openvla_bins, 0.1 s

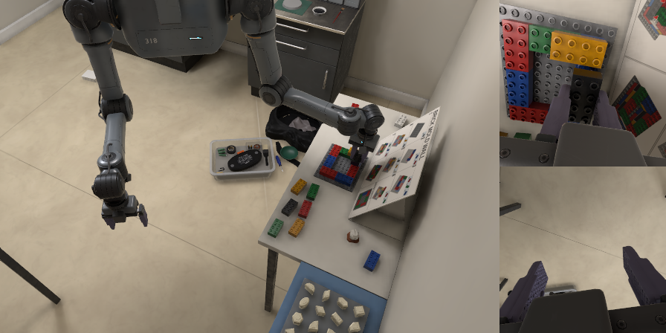R -392 183 1228, 1 62 79, -100 8 -5, 94. L 414 -38 1443, 1 62 78, 87 38 -31, 30. Base. Camera 1193, -1 -62 -79

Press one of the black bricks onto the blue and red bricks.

128 128 128 128 128 128 255 128 129 129 128 128 128 1 128 128 128
